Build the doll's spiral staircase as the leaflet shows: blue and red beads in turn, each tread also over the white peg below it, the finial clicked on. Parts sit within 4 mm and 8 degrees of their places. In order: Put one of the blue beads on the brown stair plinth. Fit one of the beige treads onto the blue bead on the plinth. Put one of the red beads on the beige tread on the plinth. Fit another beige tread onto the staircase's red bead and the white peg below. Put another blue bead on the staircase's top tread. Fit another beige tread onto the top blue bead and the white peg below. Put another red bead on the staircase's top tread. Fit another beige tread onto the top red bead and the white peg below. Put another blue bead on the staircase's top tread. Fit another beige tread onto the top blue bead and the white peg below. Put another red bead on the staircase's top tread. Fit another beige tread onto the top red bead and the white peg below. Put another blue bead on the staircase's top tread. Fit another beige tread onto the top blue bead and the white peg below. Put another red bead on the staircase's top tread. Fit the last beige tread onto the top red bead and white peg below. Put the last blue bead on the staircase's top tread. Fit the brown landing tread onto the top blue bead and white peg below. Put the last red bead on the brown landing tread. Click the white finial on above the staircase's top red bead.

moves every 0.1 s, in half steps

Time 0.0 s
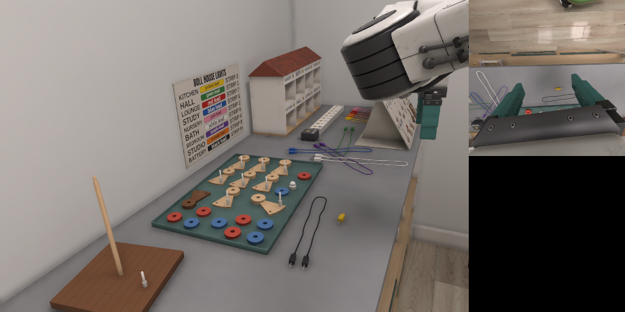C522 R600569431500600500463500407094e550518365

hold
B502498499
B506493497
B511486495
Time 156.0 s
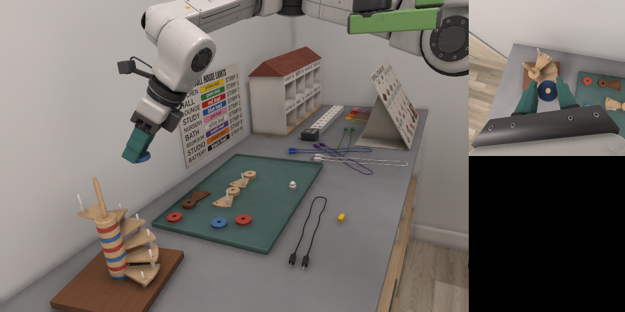C522 R443559406441580507511500599038e533492460

R413496458499484502500
R432506466501490503500
R453512477
R471510485
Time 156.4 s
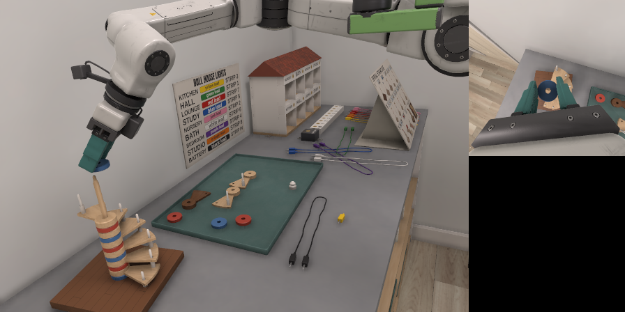C522 R428559398440580502503500600038e523498452

R487506495500500500500
hold
hold
hold
hold
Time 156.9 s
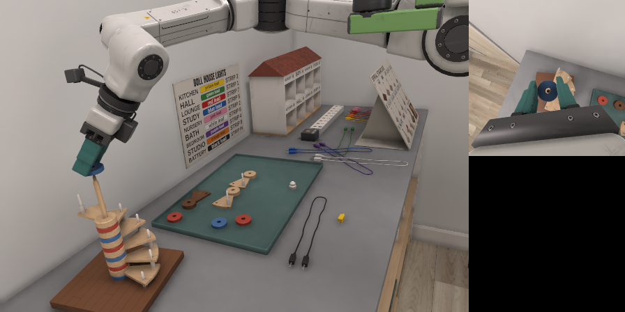C522 R426560398440580502503500600038e522499451

R501512498
R501522498
R501528498
R501530498
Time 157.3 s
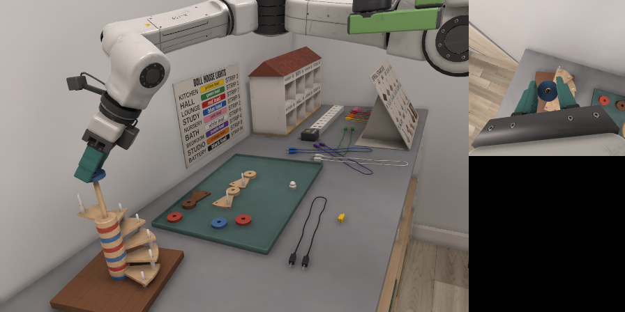C522 R426564398440580502503500600038e522501451

R501544498
R500558500
R499568502
R500568500
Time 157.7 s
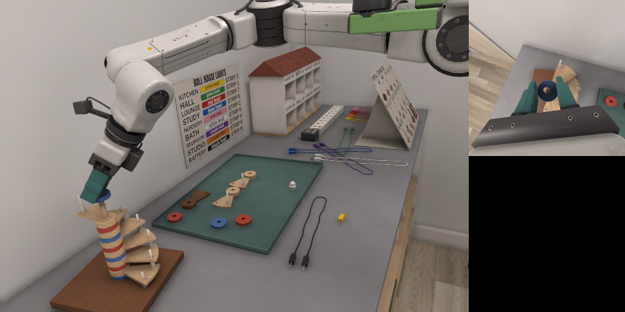C522 R426576397440580502503500600038e520507451

R502556501
R500538500500500500514
R502520501
hold
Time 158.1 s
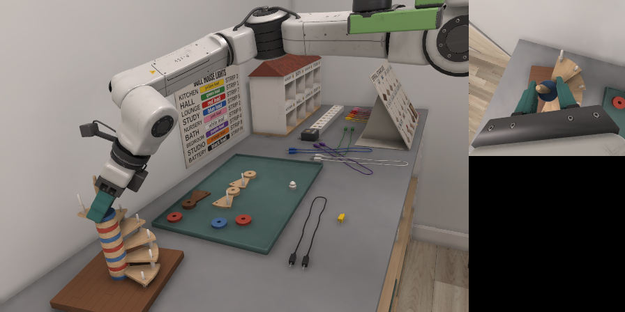C522 R426585397440580501503500600038e519512450

hold
hold
hold
hold
hold
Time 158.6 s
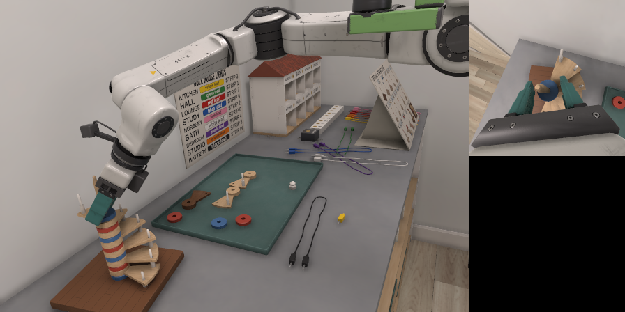C522 R426585398440580502503500600052e519512450

R516480500
R535460504500498500500e522462522
R558448528500488496500
R576454552500478493500
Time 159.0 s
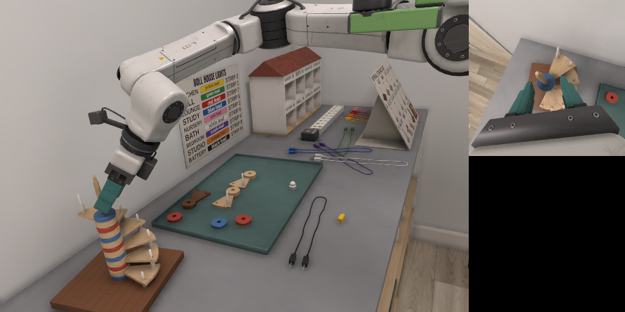C522 R433578400441580500499500600052e524506455

R582472577501470491500
R580490589502462489500
R576506599503458488500
R573514604504458486500
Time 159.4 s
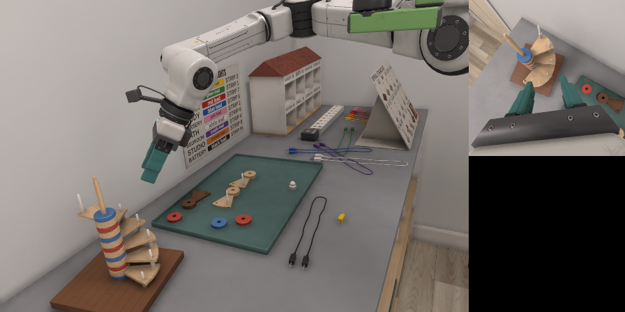C522 R450575418449585487474499597052e546505472

R569522606504458486500
R566526607503458488500
R565530606504458489500
R565532606506458490500
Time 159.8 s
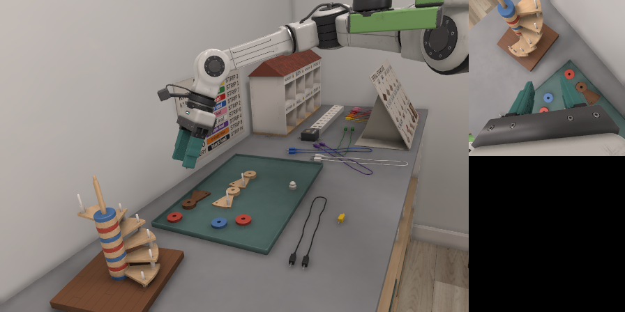C522 R465580441463590476446500584052e564515481

R564536608509460489500
R564538608511460490500
R560540606510460492500
R561540609510460492500
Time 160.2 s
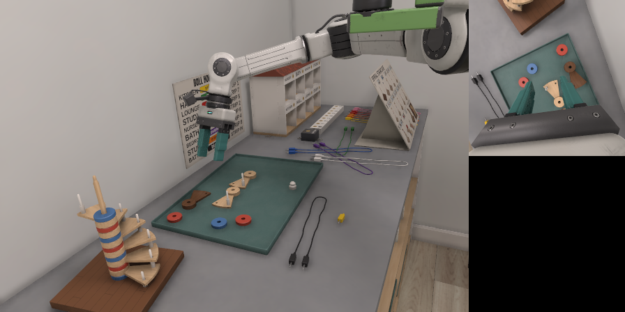C522 R477587461475593473426500567052e574522484

R560542606511460493500
R560544606510462494500
R558546607510464494500
R559548605512464496500
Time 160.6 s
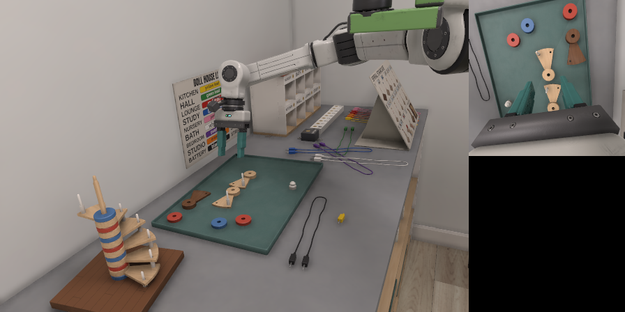C522 R491598487489596474408500540052e577526484

R551548593511468497500
R544548582509474496500
R529542557507482497500
R517532534505490499500
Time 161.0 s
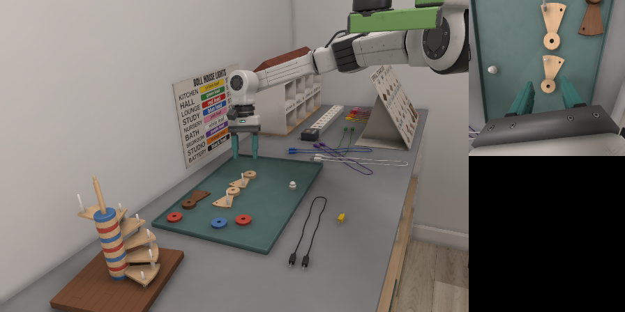C522 R501608504495597478402500522052e576531483

R507518516
R501506505502498501500
hold
hold
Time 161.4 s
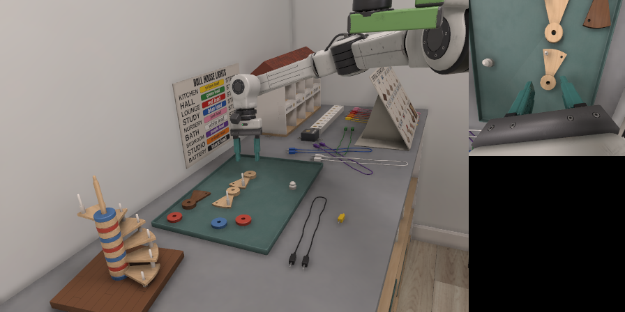C522 R502610507496598479402500519052e576532483

hold
hold
R501514498
R500532496
R500548496
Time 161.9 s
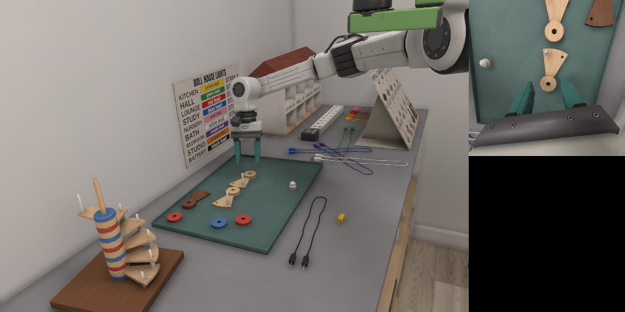C522 R502614506496598479402500519052e575534482

R501554498
R502546501
R500530500
R500514500
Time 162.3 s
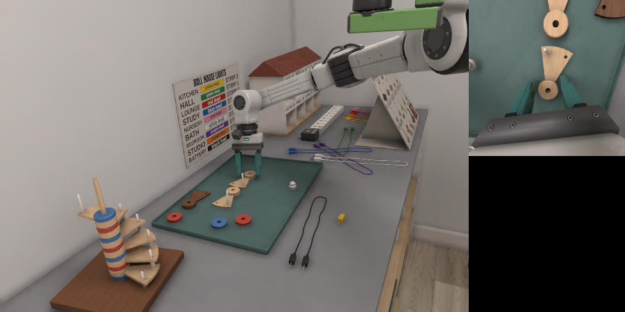C522 R502622506496598479402500519052e573539481

hold
hold
R500498500500498500479
hold
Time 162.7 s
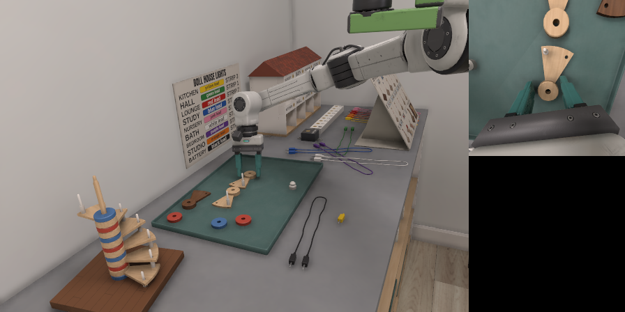C522 R502624506496598479402500519052e573540481

R500500500500500500500
R500500500
hold
hold
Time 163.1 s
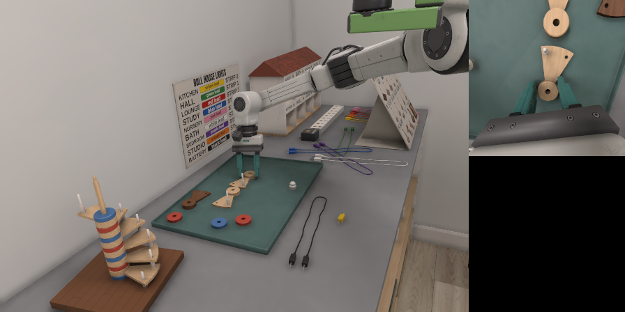C522 R502624506496598479402500519038e573540481

hold
hold
R500498500500500500492
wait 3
R500476500
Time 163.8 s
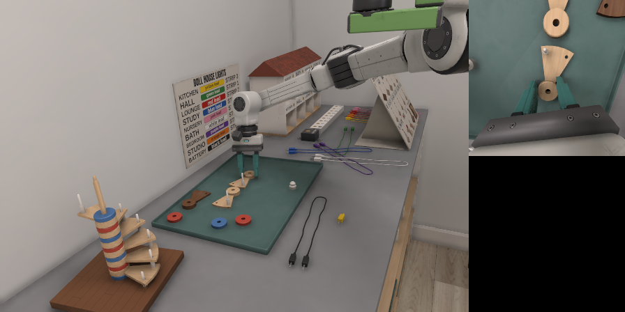C522 R502623506496598479402500519038e573540481

R499450497
R493422489500504500500
R483406474500510500500
R468402453500520500500
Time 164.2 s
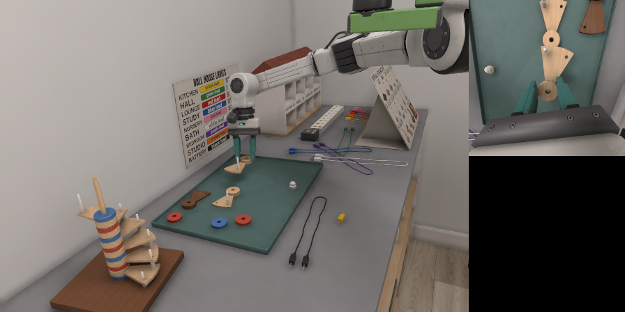C522 R499606502495598480403499524038e576531483

R453412435498526499500
R446422423498530499500
R441430419500532500500
R439436415500532500500
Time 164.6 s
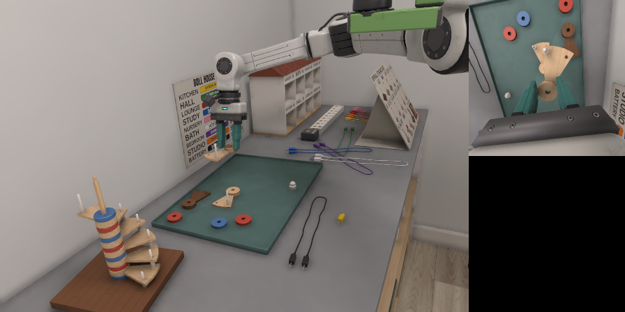C522 R487590486491598482411500546038e574520484

R438440412497532501500
R437444411499534502500
R437446411500536500500
R436450408500534500500
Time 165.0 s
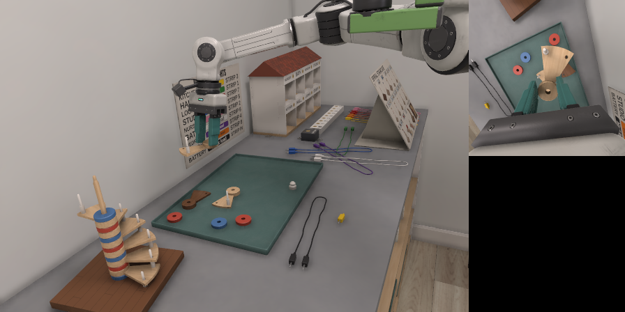C522 R473578466486598485425500567038e565511481

R436452408500534500500
R436454408499534502500
R434456407499534502500
R434458407500534500500
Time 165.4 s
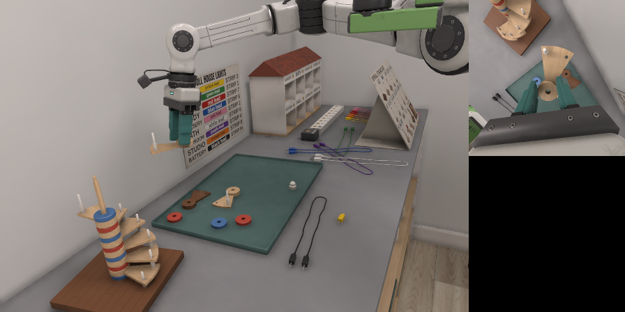C522 R461570449483598488442500581038e551504475

R434460404500534500500
R434464404499534502500
R434468404499534502500
R434470404500532500500
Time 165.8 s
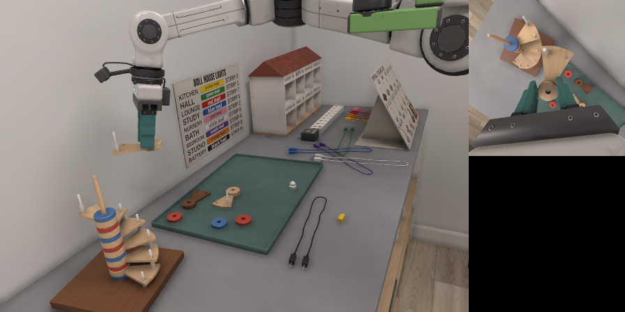C522 R447562428480598492464500593038e535497463

R435476403500530500500
R435482406500528500500
R438490409502526501500
R447498422501518503500
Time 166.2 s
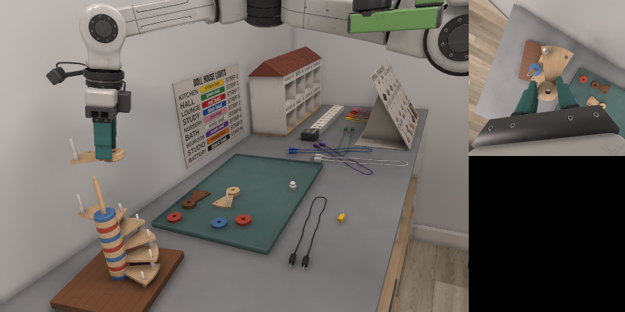C522 R431558406480598497486500599038e519495446

R458504438501512503500
R473508459
R483508474500502500500
R493504489
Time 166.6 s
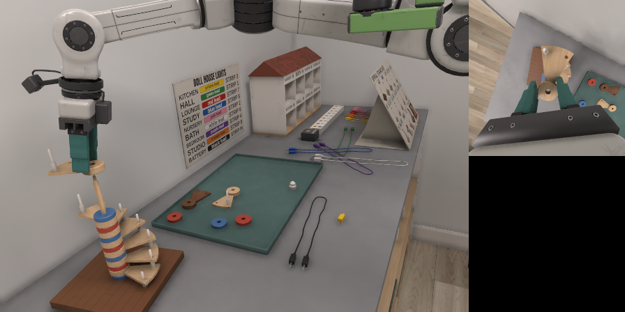C522 R426560398479598498491500600038e512497436

hold
hold
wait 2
R500510500
R498522499500502500500
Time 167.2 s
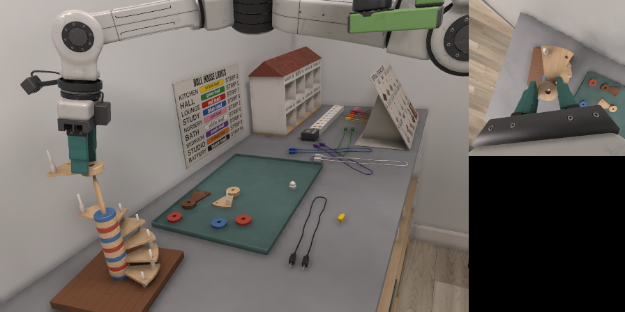C522 R426560397479598498490500600038e512497435

R498528499
R500530500
R500540500
R499546502
